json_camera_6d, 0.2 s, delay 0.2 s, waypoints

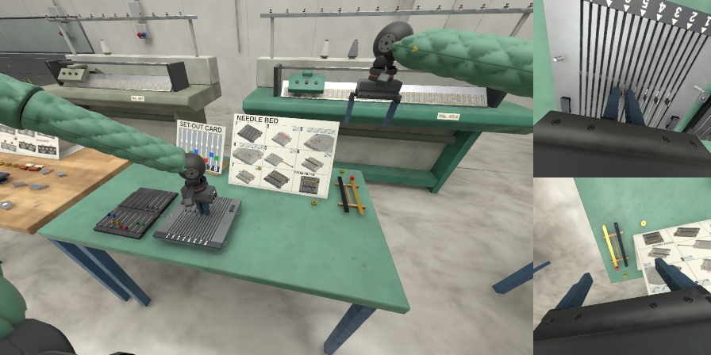R 330 -188 611, 0 80 60, -98 -12 16, 110. L -239 131 711, 0 80 60, -98 -13 16, 12. Base. Head 12 37. Camera 589, 0 -80 -60
{"right": {"position": [0.330, -0.188, 0.611], "rotation": [-0.200, 0.590, -0.782, -0.980, -0.119, 0.162], "gripper": 0.110}, "left": {"position": [-0.239, 0.131, 0.711], "rotation": [-0.209, 0.589, -0.780, -0.978, -0.128, 0.165], "gripper": 0.012}, "base": [0.000, 0.000, 0.000], "head": [0.202, 0.639]}

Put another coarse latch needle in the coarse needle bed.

{"right": {"position": [0.330, -0.188, 0.612], "rotation": [-0.200, 0.592, -0.781, -0.980, -0.119, 0.161], "gripper": 0.110}, "left": {"position": [-0.250, 0.115, 0.702], "rotation": [-0.208, 0.592, -0.779, -0.978, -0.122, 0.169], "gripper": 0.012}, "base": [0.000, 0.000, 0.000], "head": [0.202, 0.639]}
